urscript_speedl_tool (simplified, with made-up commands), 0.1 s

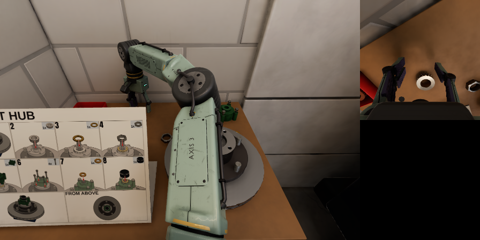R -176 442 616, 0 100 0, 90 0 -43, 70. Base. Camera 488, 0 64 76, 100 0 0

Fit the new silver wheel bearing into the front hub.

speedl(in_tool([-0.077, 0.024, -0.028, 0.00, 0.00, 0.00]), a=5)
rq_move(106)
set_base([0.000, 0.000, 0.00])
